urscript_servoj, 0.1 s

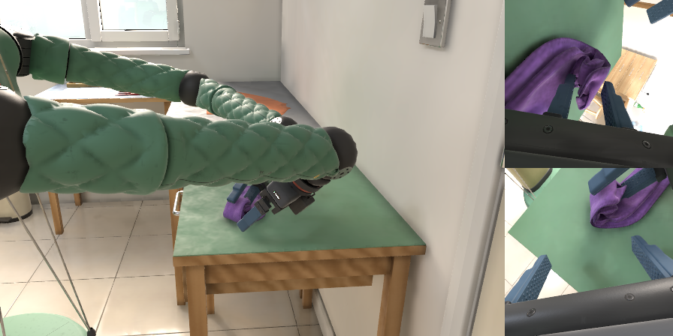R joints 92 53 -104 89 132 -88 -107, 749 -299 835, -49 45 -74, 67 74 0, 106. L joints 75 18 -86 85 130 -68 12, 703 -201 813, -56 -61 -56, -38 -41 83, 35. Torso joints 553. Base. Camera 671 -1067 1220, 7 93 -35, 100 -8 0
servoj([1.6035, 0.9190, -1.8113, 1.5615, 2.3008, -1.5325, -1.8594]) # right
rq_move(9) # right
servoj([1.3098, 0.3100, -1.5095, 1.4774, 2.2623, -1.1953, 0.2045]) # left
rq_move(173) # left
set_torso([0.553])
set_base([0.000, 0.000, 0.0000])

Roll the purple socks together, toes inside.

servoj([1.6030, 0.9181, -1.8113, 1.5597, 2.3011, -1.5331, -1.8601]) # right
servoj([1.3254, 0.3056, -1.5147, 1.4900, 2.2508, -1.1908, 0.2297]) # left
rq_move(110) # left
set_base([0.000, 0.000, -0.0004])
